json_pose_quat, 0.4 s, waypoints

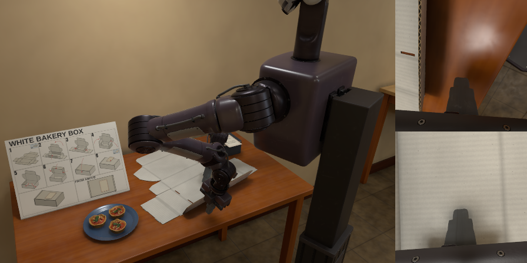R 450 -66 17, 4 35 -94, 100 -6 2, 0. L 285 105 45, 29 -3 -96, -95 5 -29, 0. Base. Camera -337 901 876, 59 -68 -44, -75 -66 2
{"right": {"position": [0.450, -0.066, 0.017], "rotation": [0.115, -0.715, -0.677, -0.136], "gripper": 0.000}, "left": {"position": [0.285, 0.105, 0.045], "rotation": [0.097, -0.679, 0.719, -0.112], "gripper": 0.000}, "base": [0.000, 0.000, 0.000]}

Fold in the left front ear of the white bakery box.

{"right": {"position": [0.444, -0.067, 0.007], "rotation": [0.119, -0.715, -0.677, -0.128]}, "left": {"position": [0.340, 0.137, 0.022], "rotation": [0.141, -0.671, 0.711, -0.156]}}
